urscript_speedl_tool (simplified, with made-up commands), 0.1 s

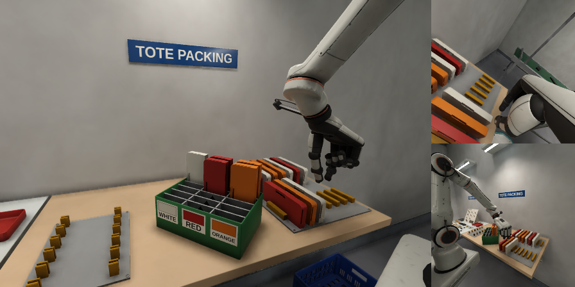R 328 240 593, 0 100 -1, 93 0 36, 3, tips 21 49 176, 22 84 178, 9 62 106, -14 57 94, -30 56 85. Base. Camera 395, 0 24 97, 100 -2 0

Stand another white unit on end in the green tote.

speedl(in_tool([-0.006, 0.012, 0.116, 0.00, -0.02, 0.02]), a=5)
rq_move(250)
set_thumb([0.000, 0.000, 0.000])
set_index([0.000, 0.000, 0.000])
set_middle([0.000, 0.000, 0.000])
set_ring([0.000, 0.000, 0.000])
set_little([0.000, 0.000, 0.000])
set_base([0.000, 0.000, 0.00])
